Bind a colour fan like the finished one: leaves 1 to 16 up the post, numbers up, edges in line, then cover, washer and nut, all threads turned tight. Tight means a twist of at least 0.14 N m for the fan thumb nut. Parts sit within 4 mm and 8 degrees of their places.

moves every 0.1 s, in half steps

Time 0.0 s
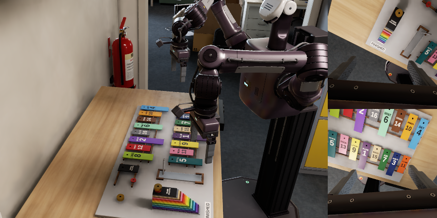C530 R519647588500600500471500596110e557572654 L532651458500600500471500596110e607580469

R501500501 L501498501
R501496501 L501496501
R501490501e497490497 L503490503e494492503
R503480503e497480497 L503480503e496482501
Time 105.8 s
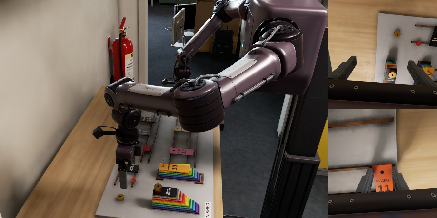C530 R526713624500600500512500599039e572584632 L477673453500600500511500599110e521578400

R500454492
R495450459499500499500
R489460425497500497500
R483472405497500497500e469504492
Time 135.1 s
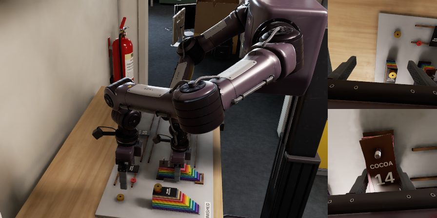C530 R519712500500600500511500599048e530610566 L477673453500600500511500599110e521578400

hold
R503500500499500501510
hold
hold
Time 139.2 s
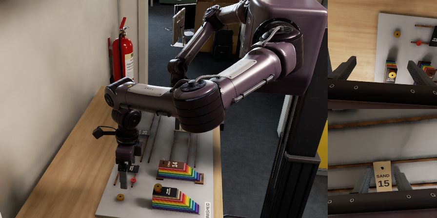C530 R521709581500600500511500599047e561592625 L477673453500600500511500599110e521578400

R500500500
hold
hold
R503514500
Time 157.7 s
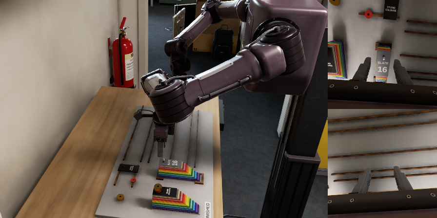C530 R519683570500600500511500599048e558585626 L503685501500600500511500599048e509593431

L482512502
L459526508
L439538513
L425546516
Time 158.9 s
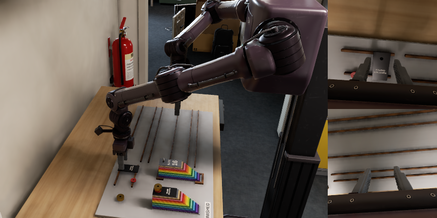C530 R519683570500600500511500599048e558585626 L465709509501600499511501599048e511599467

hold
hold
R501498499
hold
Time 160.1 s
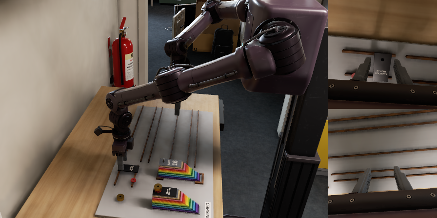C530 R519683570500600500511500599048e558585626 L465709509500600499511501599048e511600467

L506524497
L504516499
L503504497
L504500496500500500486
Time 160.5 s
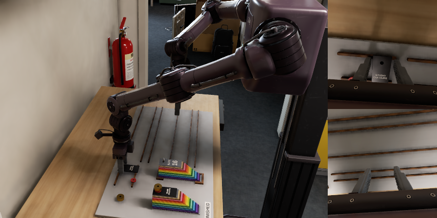C530 R519683570500600500511500599048e558584626 L465713509500600499511501599048e514602472

hold
hold
hold
hold
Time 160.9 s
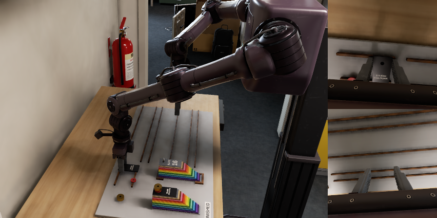C530 R519683570500600500511500599048e558585626 L465713510500600500511500599039e514602472

hold
L506498491499500501493
L506478491499500501504
L510452493499500499500
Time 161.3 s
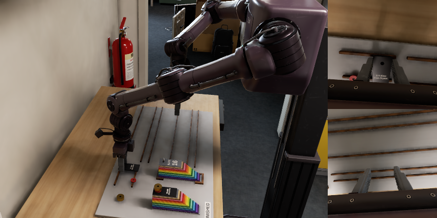C530 R519683570500600500511500599048e558585626 L465710509500600499511501599039e513601469

L531434491499500496500
L559426488496500496500
L578428484496500496500
L587436482494500494500
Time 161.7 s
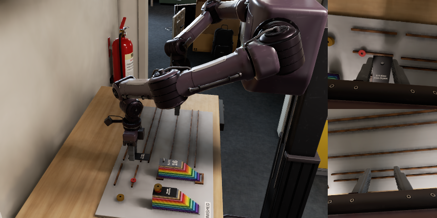C530 R519683570500600500511500599048e558585626 L478695506502600496511504599039e507595451

L595454480493500493500
L600472480491500492500e498494476
L596490482490500493500e494484494
L583500483490500493500e494486503
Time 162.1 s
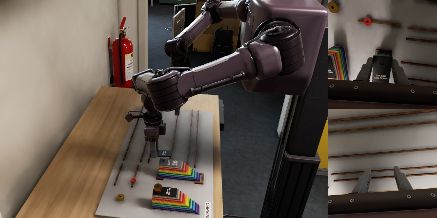C530 R519683570500600500511500599048e558585626 L499690503507599490512509599039e506592444

L561510487e500502503
L535516493e504510501
L517514494
hold
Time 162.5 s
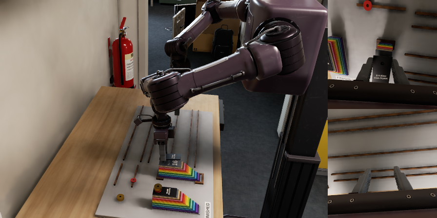C530 R519683570500600500511500599048e558584626 L505693502509599488512511599039e507593444

hold
hold
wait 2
L500500500
hold
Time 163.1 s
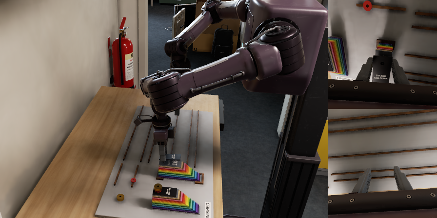C530 R519683570500600500511500599048e558584626 L505693502509599488512511599039e507593444

hold
L500500497
L500504497
L500506497
L501506499
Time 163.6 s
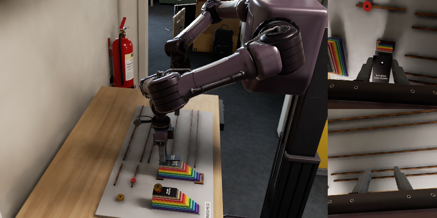C530 R519683570500600500511500599048e558584626 L505694502509599488512511599039e507594444

L501504499
hold
hold
hold
L501508499
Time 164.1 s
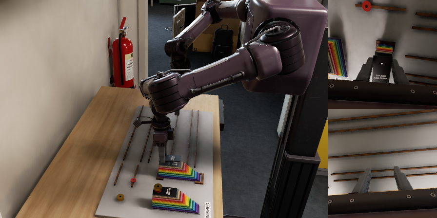C530 R519683570500600500511500599048e558584626 L505695502509599488512511599039e507594444

L500516500503500500500
L500514497510500507500
L500508497516500513500
L501504496514500511500
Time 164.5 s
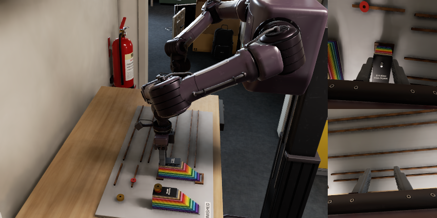C530 R519683570500600500511500599048e558584626 L505697502504600494512505599039e508595440

L501504499511500508510
L501502499507500504509
L501500499
hold
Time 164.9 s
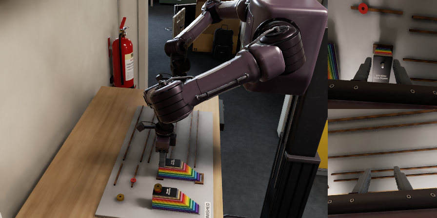C530 R519683570500600500511500599048e558585626 L505698501500600500512500599046e509596435

hold
hold
hold
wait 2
L500478497
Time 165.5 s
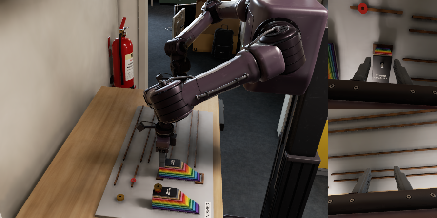C530 R519683570500600500511500599048e558584626 L505698502500600500512500599048e509596436

L494460494500500500486
L466470486
L439496474e494482494
L426526470e496494504
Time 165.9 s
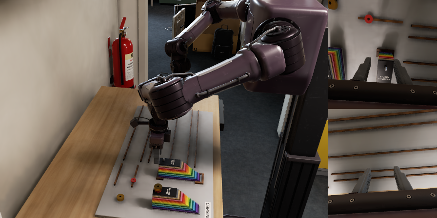C530 R519683570500600500511500599048e558584626 L497693499500600499512500599046e508592433

L428548471e500510514
L433556474e503518520
L439554474e503520525
L453542479e502516527
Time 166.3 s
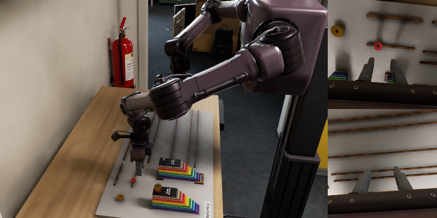C530 R519683570500600500511500599048e558585626 L483704493501600499512501599034e508595437

L467528485
L486514492
hold
L501498499
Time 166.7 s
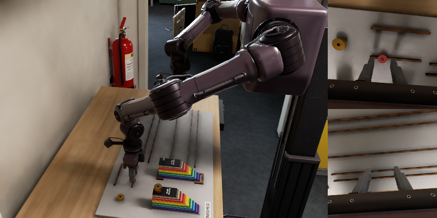C530 R519683570500600500511500599048e558585626 L477709491501600500512500599034e508596439

hold
L501500499
L501512499
L501524499
L501520499
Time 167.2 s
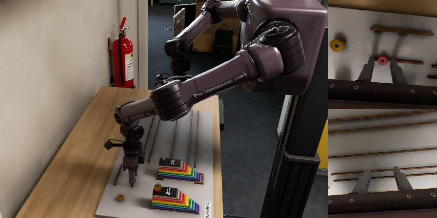C530 R519683570500600500511500599048e558585626 L477712491500600499512500599034e509598441

L503508500
hold
L503500497500500500482
hold
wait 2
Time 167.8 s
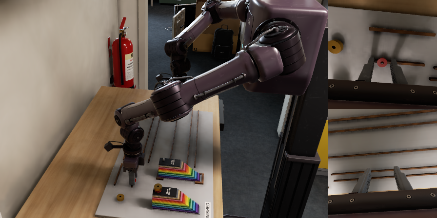C530 R519683570500600500511500599048e558585626 L477713491500600500512500599034e509599441

hold
hold
L501496499
L501476499499500501493
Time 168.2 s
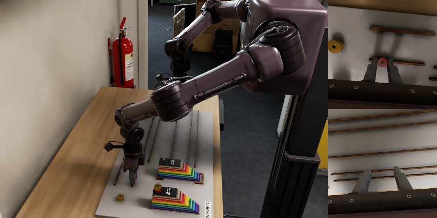C530 R519683570500600500511500599048e558585626 L477713491501600499512500599021e509599441

L507452501500500500504
L531438508
L558432518500500500500
L574436525e494476480
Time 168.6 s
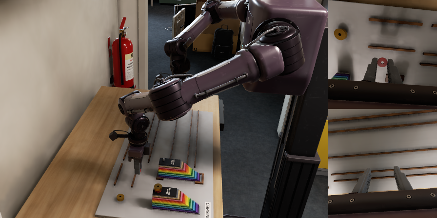C530 R519683570500600500511500599048e558585626 L483701493500600499512501599021e508594434

L580444527e494480492
L582460527
L577474527
L557496519
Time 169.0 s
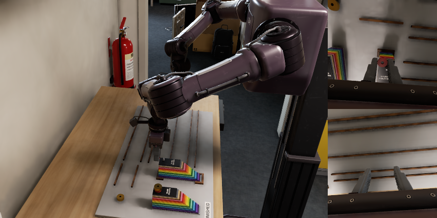C530 R519683570500600500511500599048e558585626 L499692499500600499512501599021e508592433

L534510511
L517512503
L507508499
L503506497
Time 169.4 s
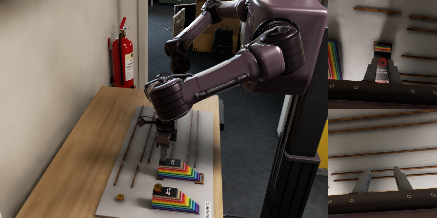C530 R519683570500600500511500599048e558585626 L505693502500600499512501599021e508594435

L501506499
L501504499
hold
hold
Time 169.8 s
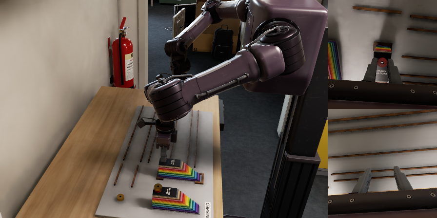C530 R519683570500600500511500599048e558585626 L505694502500600499512501599021e508594435

L501506499
L501512499
L501512499
L501506499501500501513
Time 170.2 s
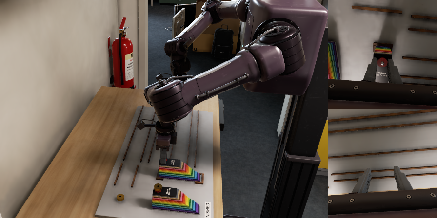C530 R519683570500600500511500599048e558585626 L505697502500600499512501599021e509595435

L501502499
L503502497500500500500
hold
L501498499
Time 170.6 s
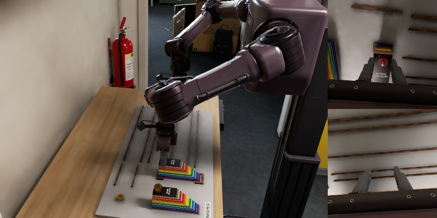C530 R519683570500600500511500599048e558585626 L505697502500600499512501599034e509596435

hold
hold
hold
L496476493500500500507
